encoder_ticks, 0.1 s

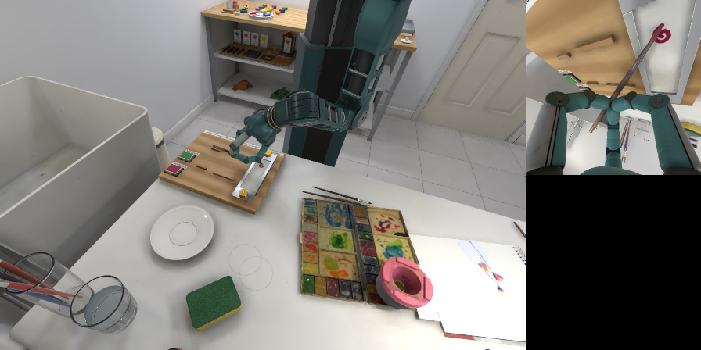R joints 53 -10 130 -53 -98 -68, 171 -335 78, 13 -63 -77, 98 20 0, 2, tips 0 -15 136, 6 3 136, -6 3 137. Torso joints 613. Base. Camera 684 -330 539, -69 10 -72, 10 99 5
2655,1933,3526,1444,931,1270,2,0,-15,136,6,3,136,-6,3,137,613,0,0,2048

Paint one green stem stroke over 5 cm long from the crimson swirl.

2631,1932,3526,1434,915,1282,0,0,-2,127,-10,-5,121,9,-6,122,613,0,0,2048
